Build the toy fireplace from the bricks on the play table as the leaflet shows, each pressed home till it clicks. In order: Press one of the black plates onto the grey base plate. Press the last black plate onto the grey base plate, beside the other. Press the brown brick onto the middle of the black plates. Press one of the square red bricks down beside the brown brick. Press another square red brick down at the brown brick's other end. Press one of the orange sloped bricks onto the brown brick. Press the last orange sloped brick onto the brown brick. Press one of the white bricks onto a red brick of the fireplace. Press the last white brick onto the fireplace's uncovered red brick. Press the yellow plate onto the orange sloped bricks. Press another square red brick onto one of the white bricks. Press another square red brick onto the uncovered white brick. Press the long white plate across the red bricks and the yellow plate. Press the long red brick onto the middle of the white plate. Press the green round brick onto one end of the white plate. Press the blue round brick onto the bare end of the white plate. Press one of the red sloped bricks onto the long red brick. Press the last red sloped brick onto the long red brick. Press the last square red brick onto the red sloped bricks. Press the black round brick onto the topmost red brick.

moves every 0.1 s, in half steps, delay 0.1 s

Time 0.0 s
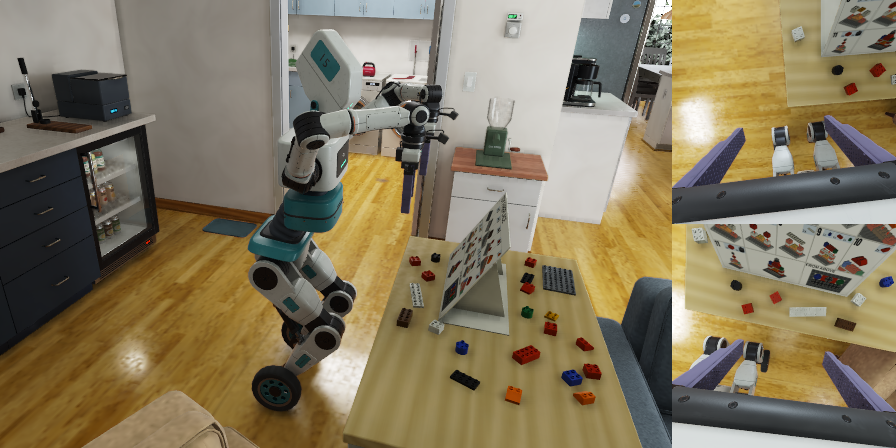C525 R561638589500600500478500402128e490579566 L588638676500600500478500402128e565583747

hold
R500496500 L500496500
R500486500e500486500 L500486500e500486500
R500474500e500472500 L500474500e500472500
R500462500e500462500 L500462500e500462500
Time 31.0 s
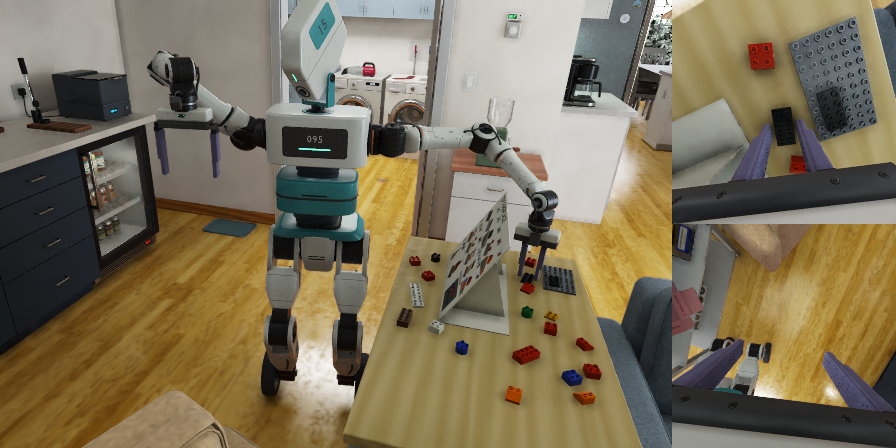C525 R409610561500600500400500508128e378550629 L668703596500600500584500446040e629601651

hold
L500500500500500500464
hold
hold
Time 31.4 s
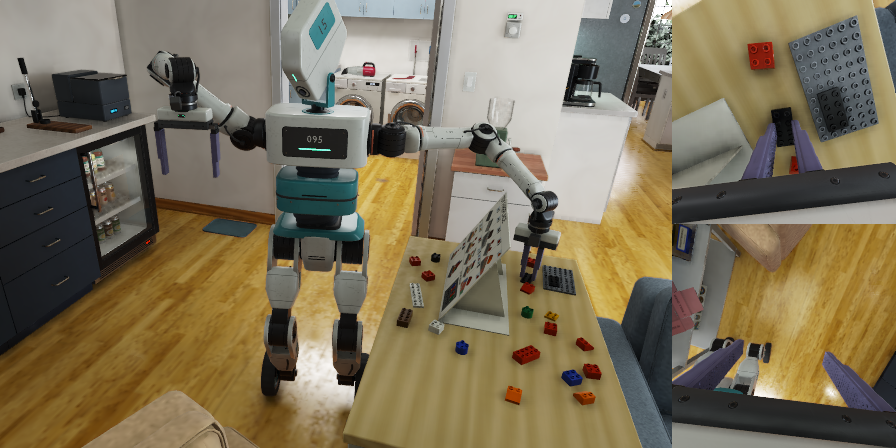C525 R409610561500600500400500508128e378550629 L668703596500600500584500446025e629601651

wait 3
L510480503500498500500
L524460507500494500500
L548456517500486500500e499504509
L572464528500482500500
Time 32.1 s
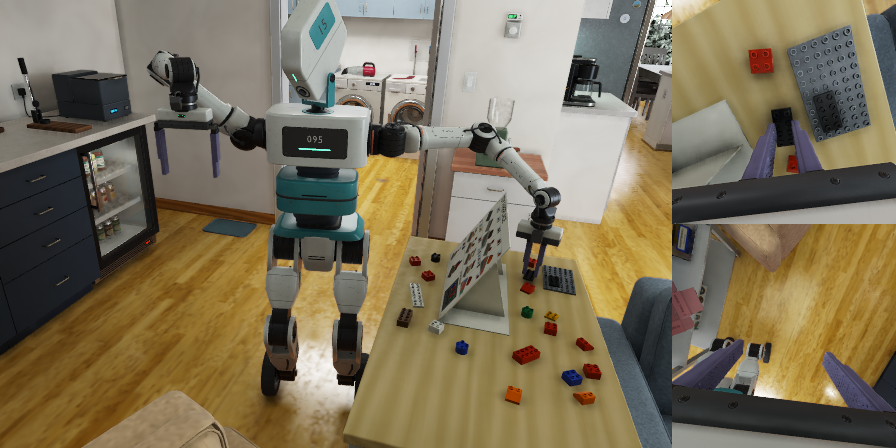C525 R409610561500600500400500508128e378550629 L670699597500600500586500448025e629601652

L585480530500482500500
L584496528500482500500
L562510521501486498500
L541520513501490498500
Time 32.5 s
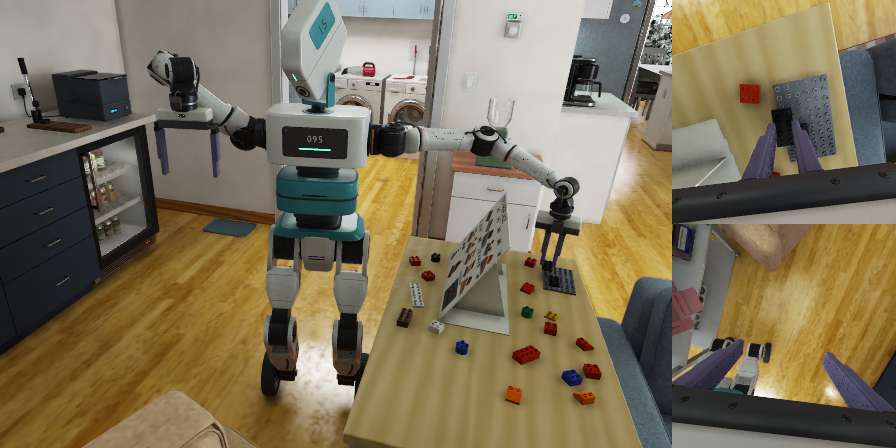C525 R409610561500600500400500508128e378550629 L687694603499600500592501461025e630603645

L522514506499494497500
hold
hold
hold
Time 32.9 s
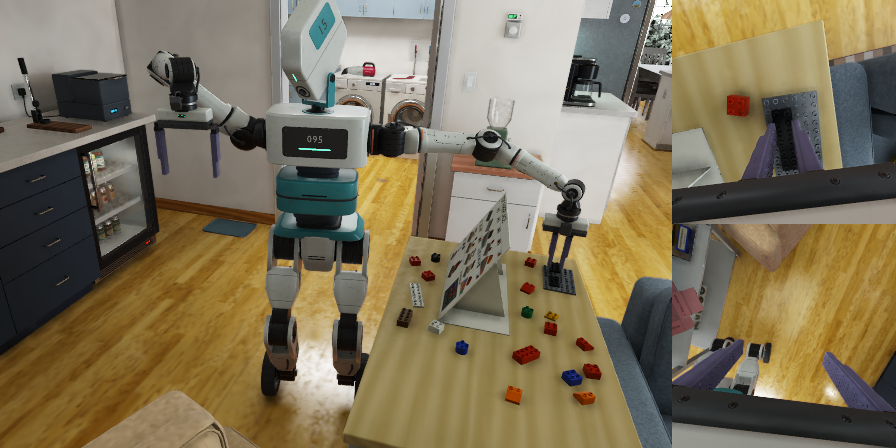C525 R409610561500600500400500508128e378550629 L692697605500600500594500465025e630604639

L500514500
L500526500
L500522500503500499500
L502512501
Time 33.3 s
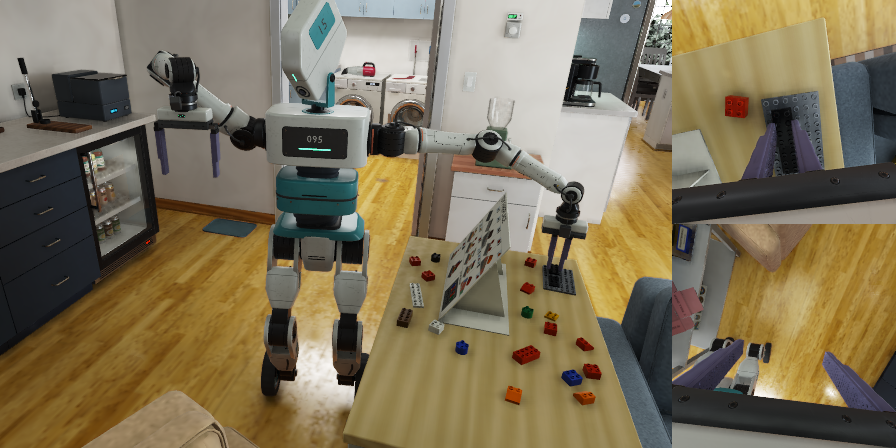C525 R409610561500600500400500508128e378550629 L692700605500600500594500465025e630605636

L500506500
hold
hold
L500514500
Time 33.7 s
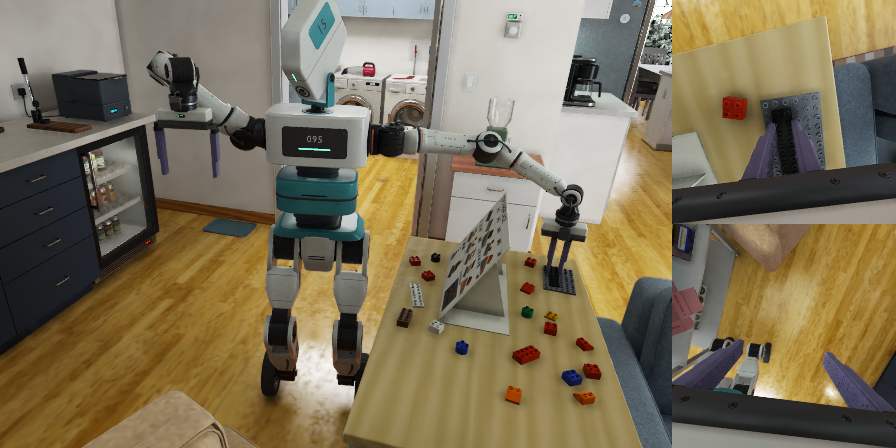C525 R409610561500600500400500508128e378550629 L692701605501600501594500465025e630605635

L500526500
L500532500
L500534500
hold
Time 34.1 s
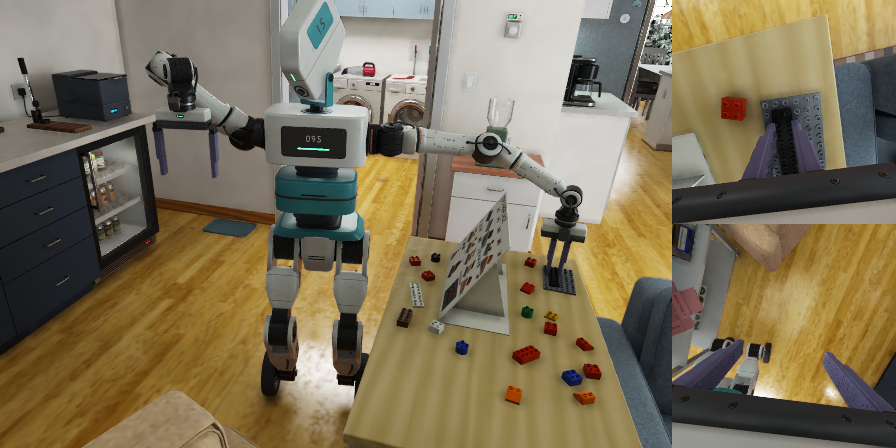C525 R408610561500600500400500508128e378550629 L692702605500600500594500465025e629606631

L500528500
L500514500500502500500
L500502500
L500498500
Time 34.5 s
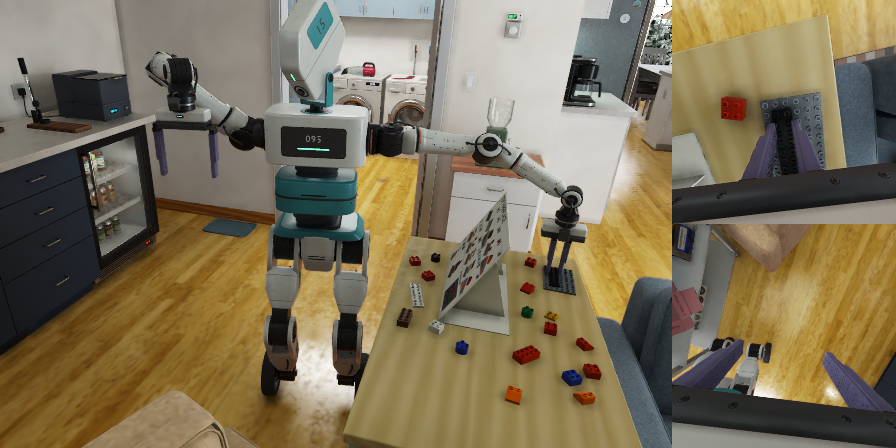C525 R409610561500600500400500508128e378550629 L693702605500600500594500465025e630605634

L497498501500500500500
hold
hold
hold
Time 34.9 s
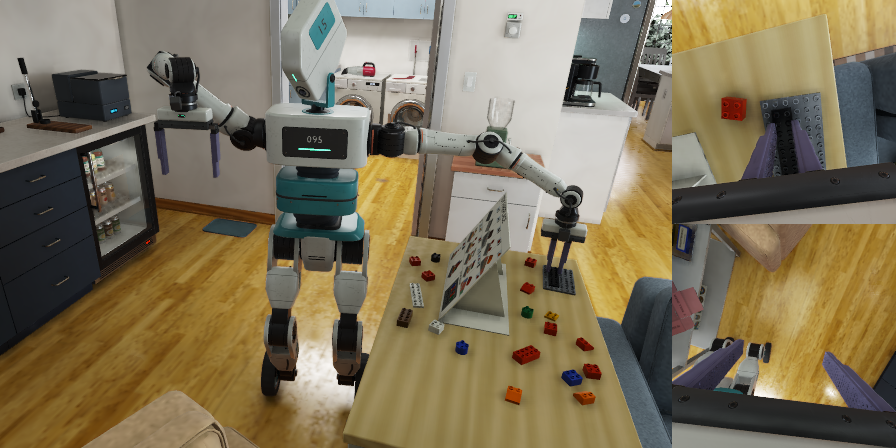C525 R409610561500600500400500508128e378550629 L692702605500600500594500465025e630605635

L490500501500512500500
L478500501500522500500
L474498501500526500500
L474498501500528500500
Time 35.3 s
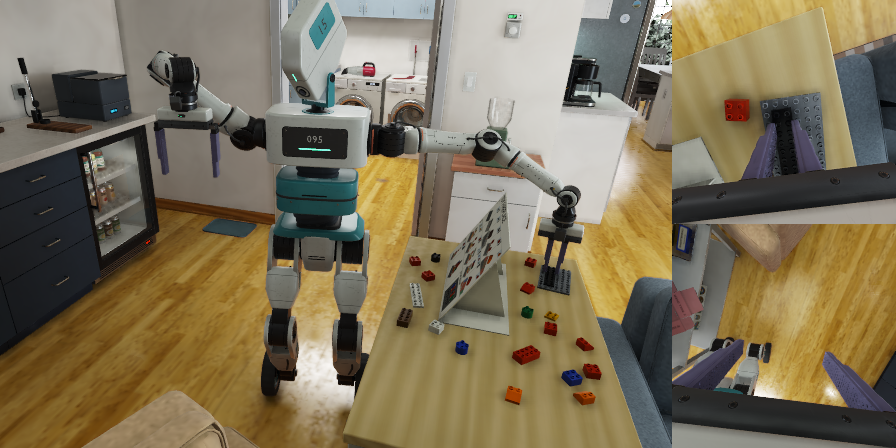C525 R409610561500600500400500508128e378550629 L689702605501600501588500452025e630604641

L475500499499528502500
L477500500499526502500
hold
L496498500500504500500
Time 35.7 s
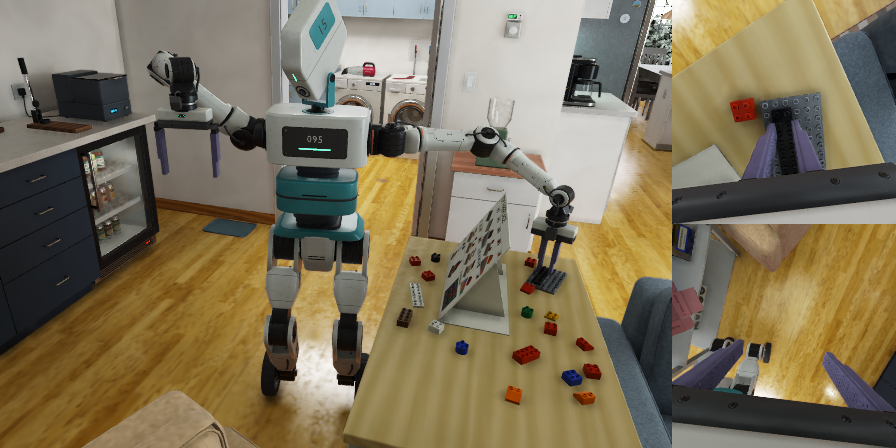C525 R409610561500600500400500508128e378550629 L684702605501600500578500438025e629603646

hold
L500500500
L500500500500500500522
L500502500
L500504500
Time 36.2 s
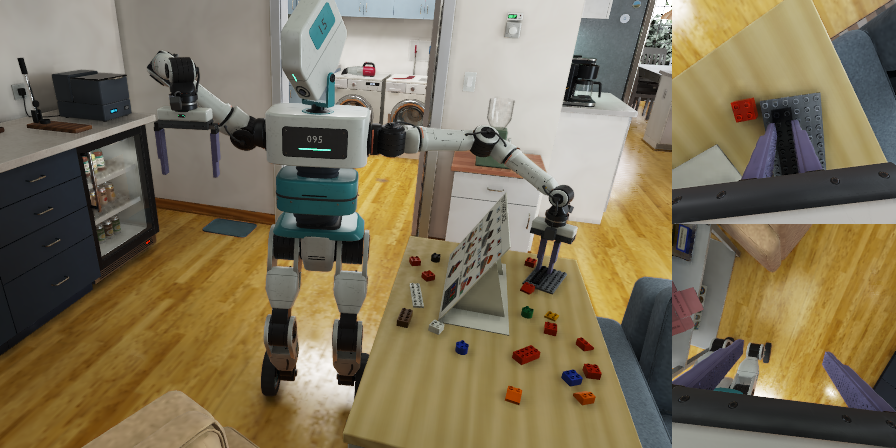C525 R409610561500600500400500508128e378550629 L684702605500600500578500437025e629603646

hold
hold
hold
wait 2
L498468499
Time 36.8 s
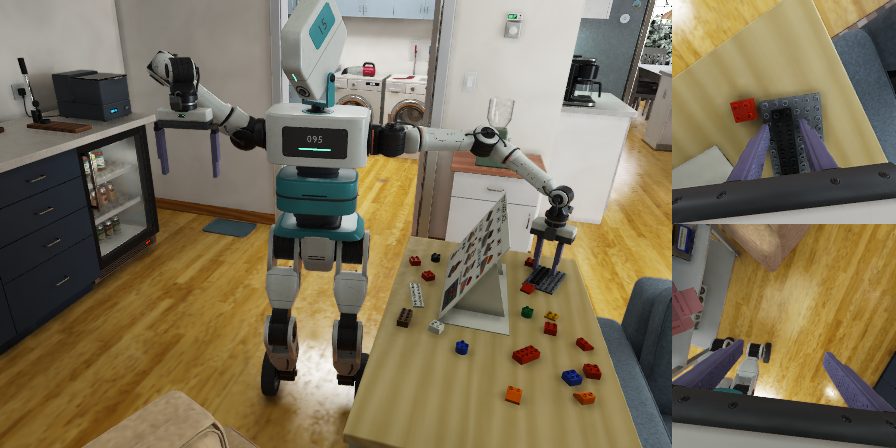C525 R409610561500600500400500508128e378550629 L684702605501600500578500437047e629603646

L495432497500498500500
L494406499500496500500
L490396497500496500500e494486536
L485392493500494500500e495490532
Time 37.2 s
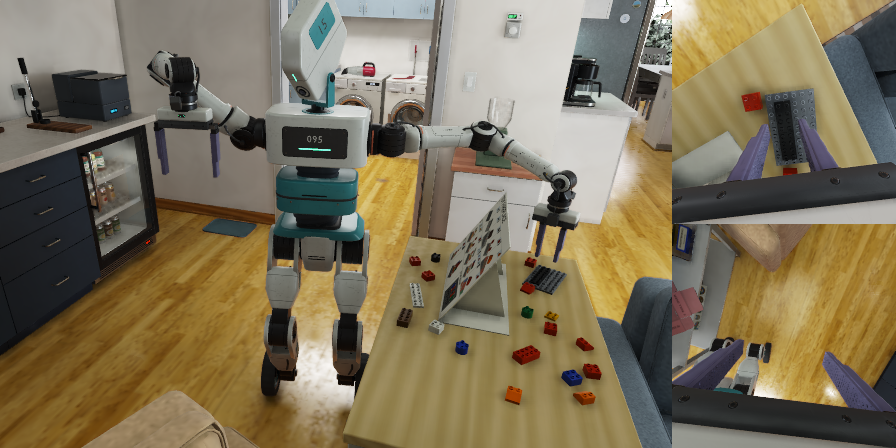C525 R409610561500600500400500508128e378550629 L683683604501600500579499439047e628599654

L480392490
L473396486502496501500
L465400481502494501500
L455404475
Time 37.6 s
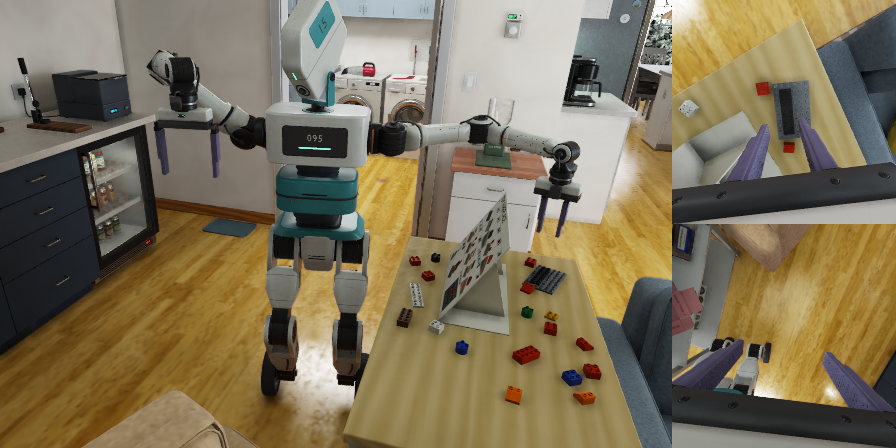C525 R409610561500600500400500508128e377550629 L677660601501600500582499442047e627596658

L448408470501496503500e498496499
L439416465501494503500e499492495
L431426460e497472493
L423436458502496501500e494458494
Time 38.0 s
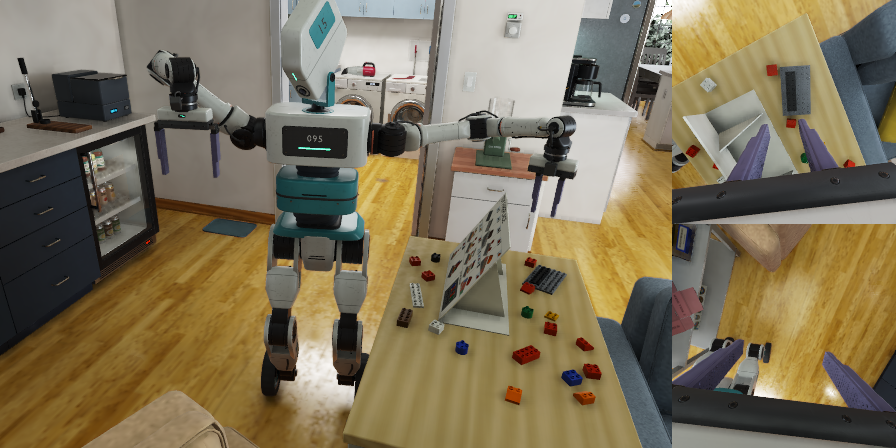C525 R410610561500600500400500508128e378550629 L664642594501600500583499445047e627592657

L418446455499496502500e494454491
L413458451499496502500e492452486
L407468448499496502500e492450479
L406476447499496502500e491452476
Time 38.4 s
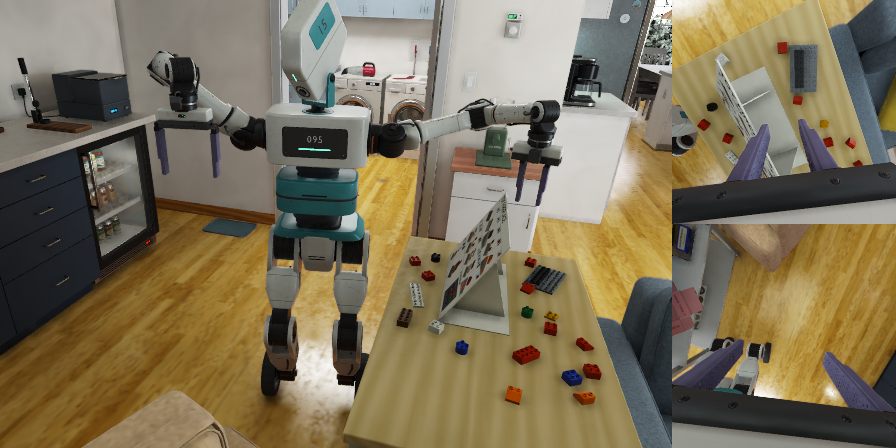C525 R409610561500600500400500508128e378550629 L648632585501600500585499447047e626584655

L404484446499494502500e494464471
L403494443e502484459
L405500444500496504500e500484453
L405506444498496503500e500488451
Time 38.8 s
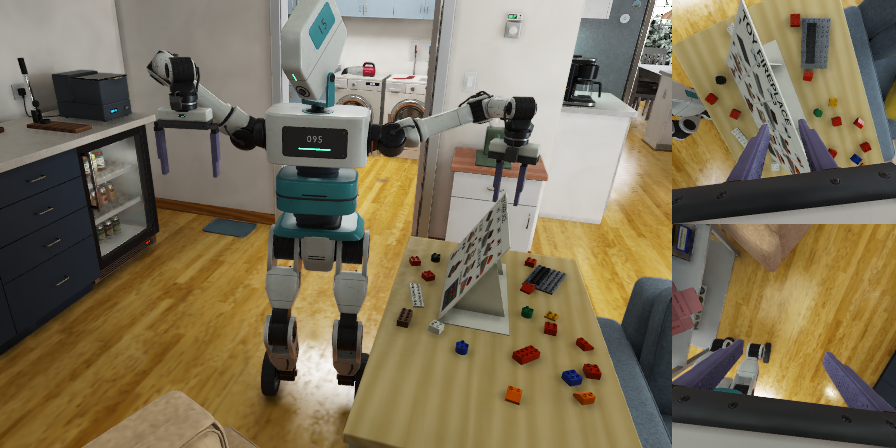C525 R409610561500600500400500508128e378550629 L627629573501600501587499450047e625576648

L404510446499496502500e502498443
L404516446499494502500e497492440
L408520444e486474438
L409526445499496502500e477462437
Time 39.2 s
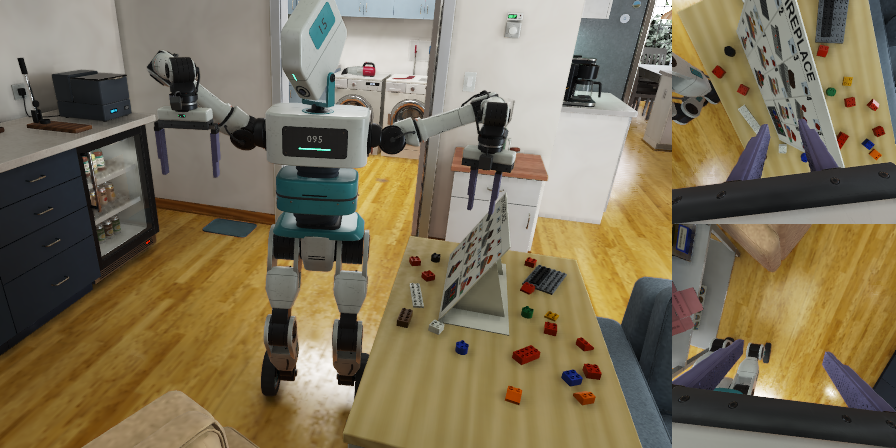C525 R410610561500600500400500508128e378550629 L606632562501600501588500453047e624573635

L408530447497494501500e471462433
L410538448496494502500
L415546448
L418556450498496503500
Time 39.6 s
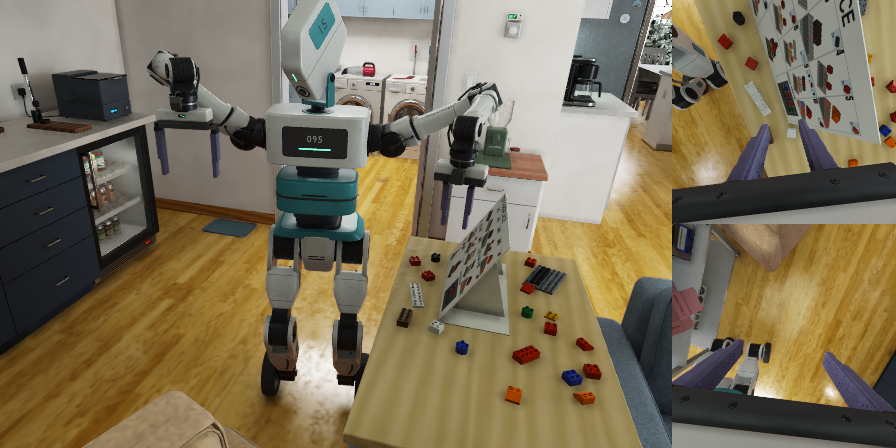C525 R409610561500600500400500508128e378550629 L586640551501600501590499456047e617564620

L422564455
L432574458497496501500
L440582461497494501500
L451590465496494502500
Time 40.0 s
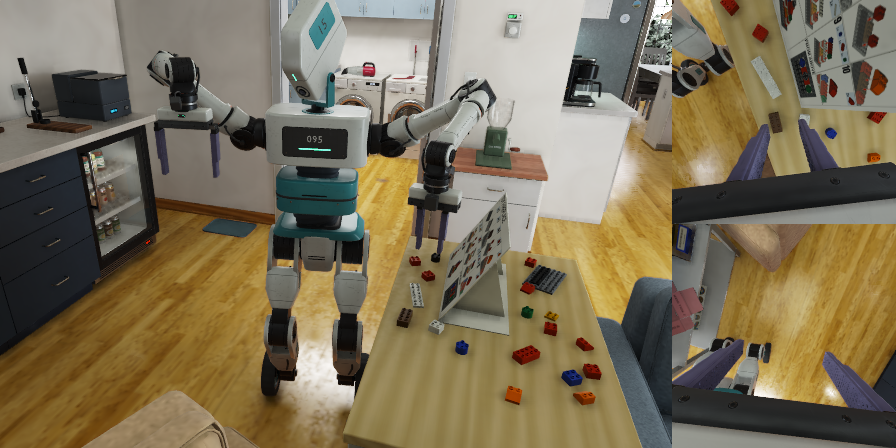C525 R409610561500600500400500508128e378550629 L569655542501600501591500459047e606560603

L458596472496496502500e475538438
L468600476497496501500e484554441
L477602479497496501500
L485602486497496501500
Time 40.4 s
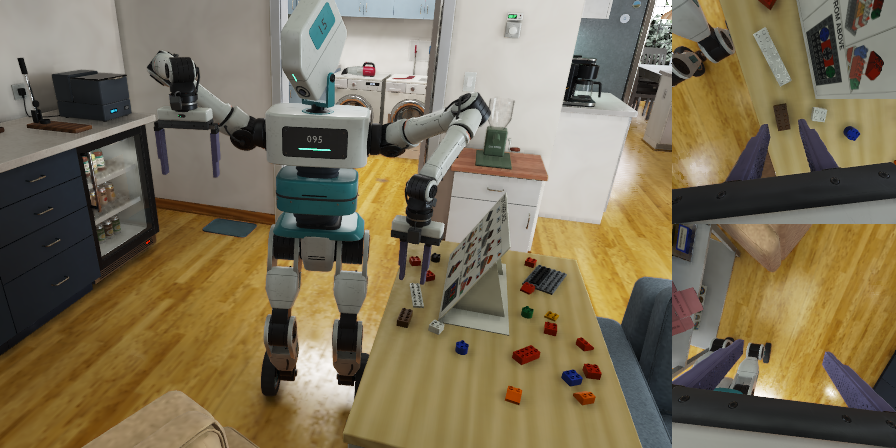C525 R409610561500600500400500508128e378550629 L560676537500600501593500462047e599567588

L494594491497496501500
L499574495497496501500
L500550496
L500526496
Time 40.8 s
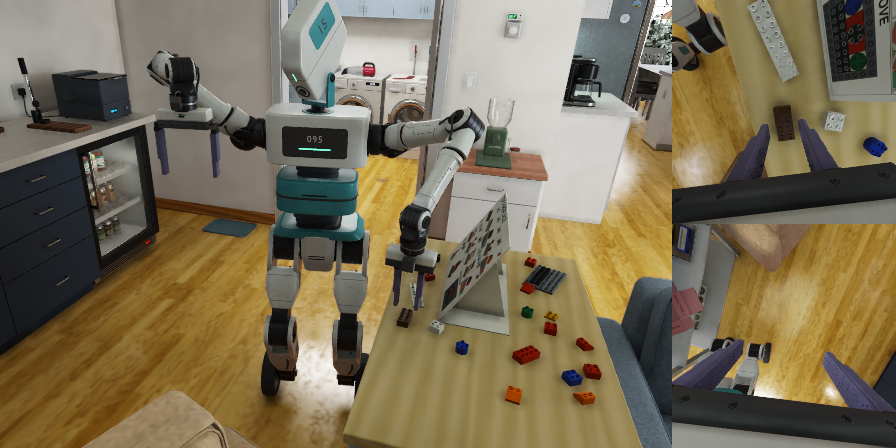C525 R409610561500600500400500508128e378550629 L558695536500600501594500465047e594576579

hold
hold
hold
hold
L498514499
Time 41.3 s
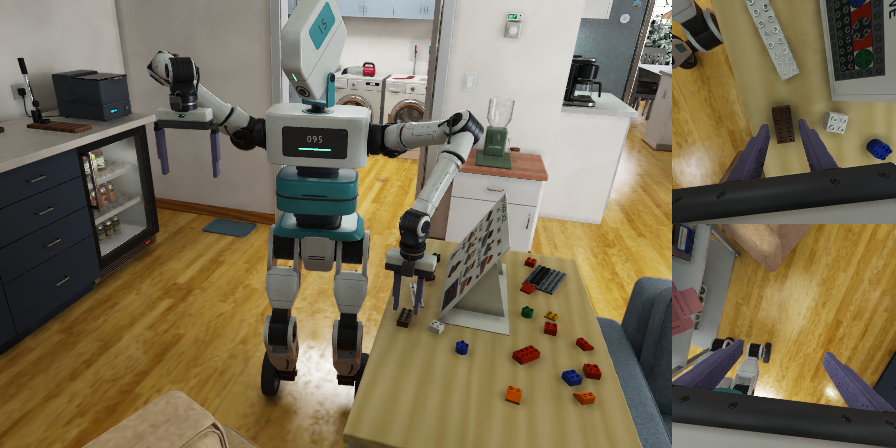C525 R409610561500600500400500508128e378550629 L558697535500600500594500465047e593578578

L498528499500500500491
L500526500
L500518500
hold
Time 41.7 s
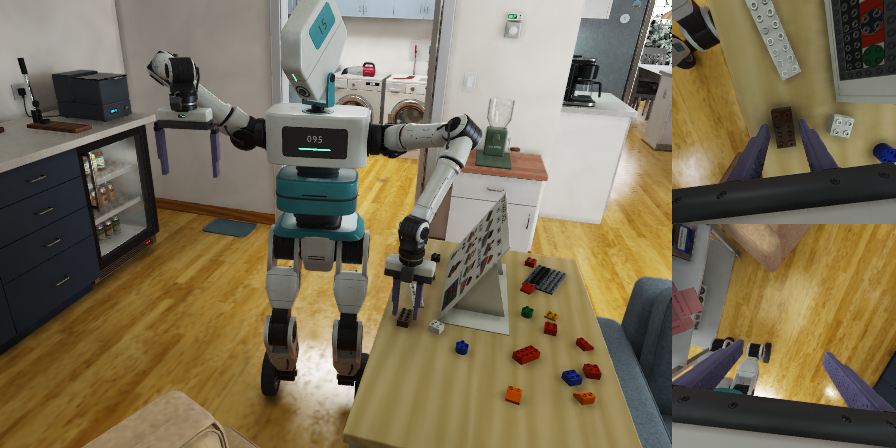C525 R409610561500600500400500508128e378550629 L558701535500600500594500465038e592580576

hold
hold
L500500500500500500462
hold
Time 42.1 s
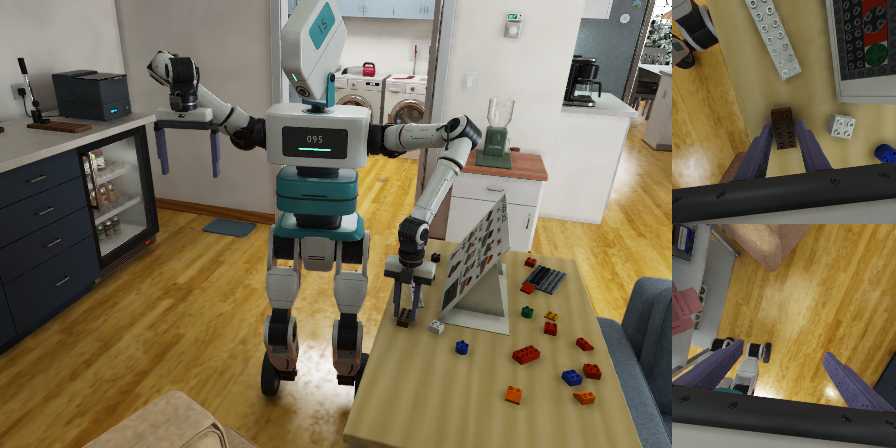C525 R409610561500600500400500508128e378550629 L558702535500600500594500465031e591581576

hold
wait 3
L502466501
L505432503500502500500
L510408503500504500500
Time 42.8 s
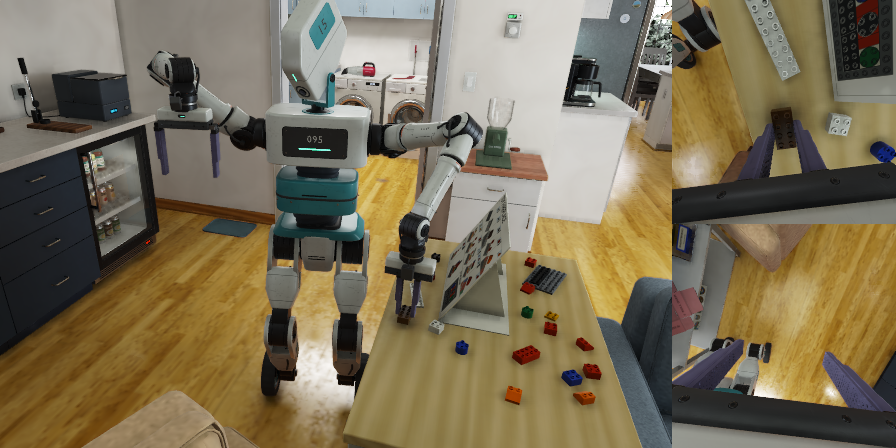C525 R409610561500600500400500508128e378550629 L559695535500600500593500464030e593576578

L515400507
L520398510502504501500
L527400514502504501500
L535402516501504498500e539474559
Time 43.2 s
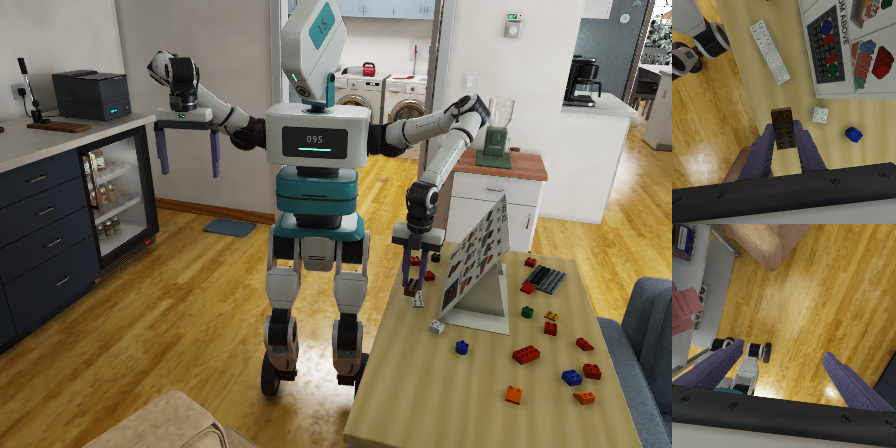C525 R409610561500600500400500508128e378550629 L563672537499600499592500462030e601566590

L541404521501504498500
L551410524501504498500
L558416528503504499500
L564422530503504499500
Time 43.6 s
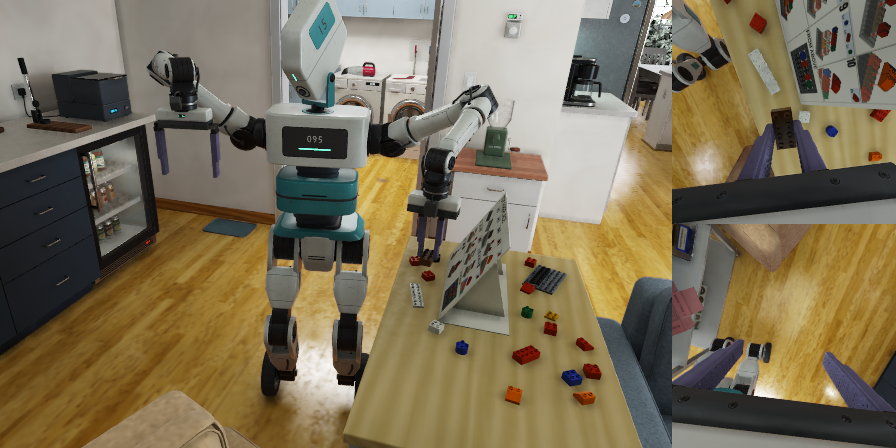C525 R409610561500600500400500508128e378550629 L574652542499600499591500459030e610563605

L570426531501504498500
L577434535501504498500
L582442538501504498500
L587448539501504498500
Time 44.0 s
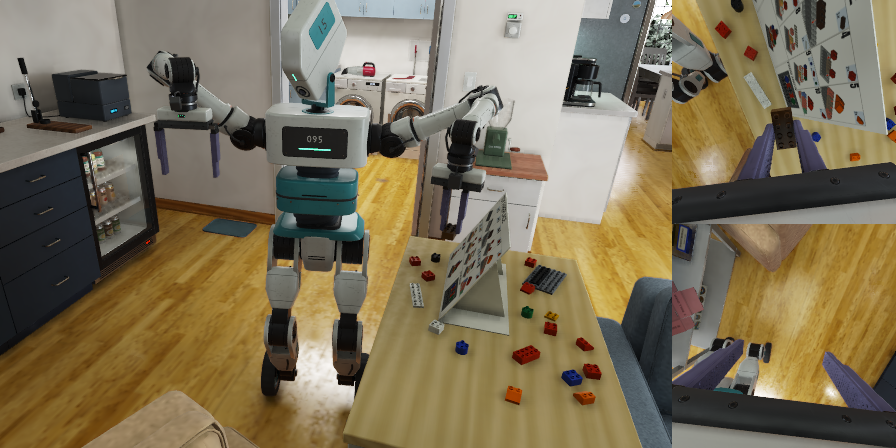C525 R409610561500600500400500508128e378550629 L590637550499600499590500455030e619568620

L591454539502504497500
L593460543
L593464543503502499500e518532544
L593468543503504499500e505502545
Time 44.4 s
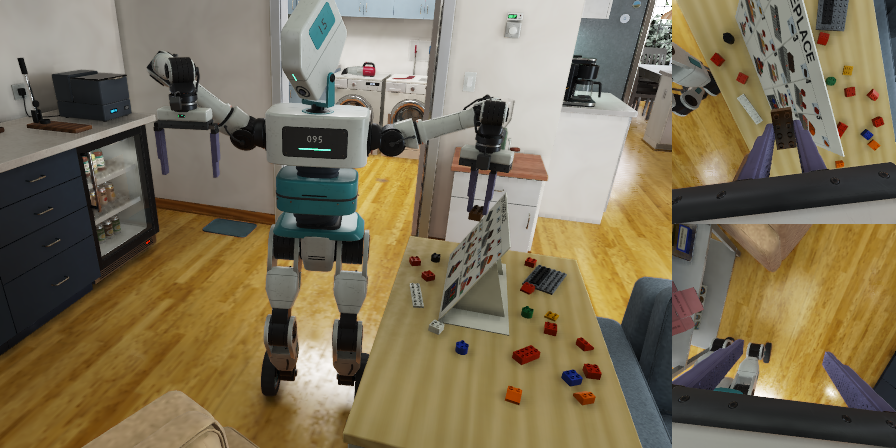C525 R409610561500600500400500508128e378550629 L607629558499600499588500453030e624576629

L597470545502504497500e493472550
L598476546502504497500e485456552
L600482547e479452546
L603488546499502497500e487472537
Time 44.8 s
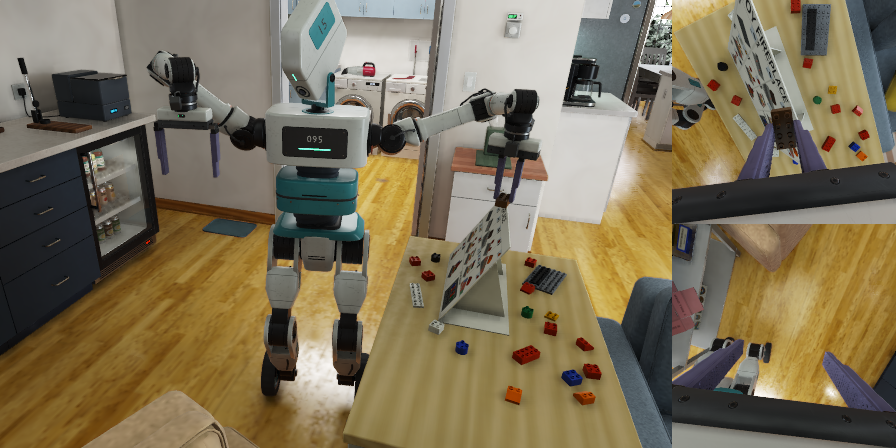C525 R409610561500600500400500508128e378550629 L630623569499600500587501450030e623571642

L601496545499504497500
L600506544
L597516545501504498500
L595528544502504497500
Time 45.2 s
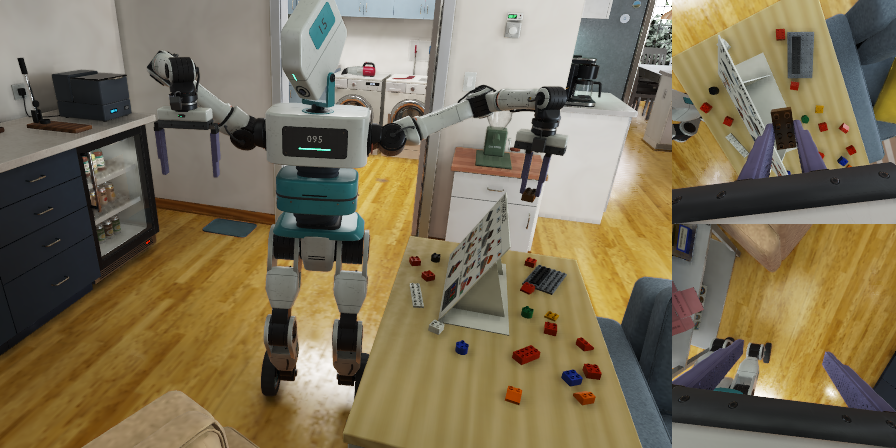C525 R409610561500600500400500508128e378550629 L649623577499600499585501448030e623571646

L590542541502504497500
L582556538501504498500
L575568534501504498500
L568578530499504497500
